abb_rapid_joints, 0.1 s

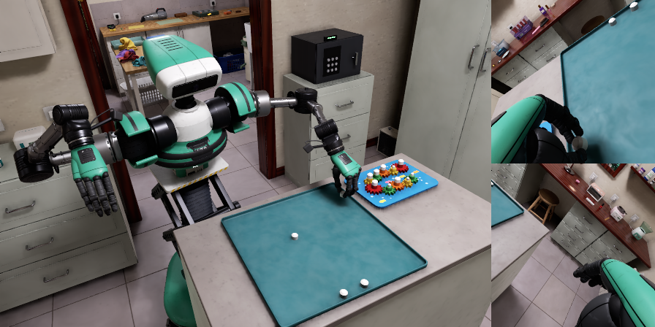R joints 105 100 -51 126 -84 95 -149, 359 -381 1148, 0 -1 -100, 100 -8 0, 96, tips 15 -12 123, 21 106 124, 4 106 125, -13 107 122, -28 104 102. L joints 69 77 -58 115 61 -65 41, 532 319 927, 1 0 -100, -100 -1 -1, 14, tips 16 -32 125, 24 -61 125, 7 -59 126, -10 -41 60, -22 -40 54. Torso joints 211. Base. Camera 1177 -467 1665, -72 45 -52, 57 82 -7
T_ROB_R: MoveAbsJ [104.7,100.2,-50.7,125.8,-83.7,95.0,-148.7], vmax, fine, tool0;
T_ROB_R: g_MoveTo 96.0;
T_ROB_R: Set_thumb [14.9,-12.0,123.1];
T_ROB_R: Set_index [21.1,105.7,124.2];
T_ROB_R: Set_middle [3.9,106.3,125.3];
T_ROB_R: Set_ring [-12.5,106.7,121.6];
T_ROB_R: Set_little [-28.1,104.4,102.2];
T_ROB_L: MoveAbsJ [69.1,76.9,-57.8,114.9,61.4,-65.4,40.7], vmax, fine, tool0;
T_ROB_L: g_MoveTo 13.6;
T_ROB_L: Set_thumb [15.6,-31.5,124.6];
T_ROB_L: Set_index [24.0,-60.9,125.1];
T_ROB_L: Set_middle [6.6,-59.4,125.7];
T_ROB_L: Set_ring [-9.9,-41.4,59.6];
T_ROB_L: Set_little [-21.6,-40.4,54.0];
Set_torso [211.2];
Set_base [0.0,0.0,0.0];

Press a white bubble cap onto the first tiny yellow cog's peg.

T_ROB_R: MoveAbsJ [104.7,100.1,-50.7,125.8,-83.7,95.1,-148.7], vmax, fine, tool0;
T_ROB_L: MoveAbsJ [71.7,76.6,-55.2,107.6,65.7,-67.6,34.5], vmax, fine, tool0;
T_ROB_L: g_MoveTo 0.0;
T_ROB_L: Set_thumb [15.8,-37.4,123.4];
T_ROB_L: Set_index [23.6,-58.8,124.4];
T_ROB_L: Set_middle [6.1,-56.4,124.6];
T_ROB_L: Set_ring [-10.1,-41.5,59.6];
T_ROB_L: Set_little [-21.3,-40.4,53.8];
Set_base [0.0,-0.1,0.0];
